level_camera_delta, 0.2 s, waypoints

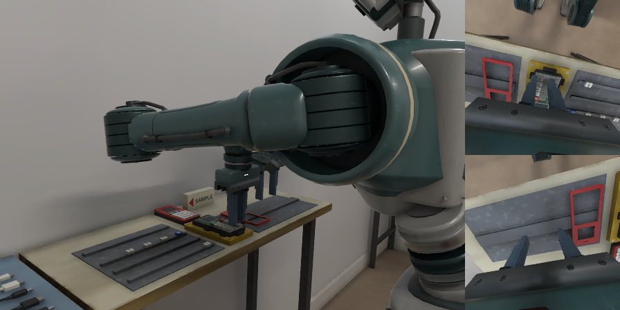R 102 282 1009, 0 100 0, -64 0 -77, 55. L 18 294 834, 0 100 0, -65 0 -76, 21. Base. Camera 341, 0 17 99, 100 -2 0

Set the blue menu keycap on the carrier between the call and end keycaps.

R500500500 L461501493500500500500 B500500500
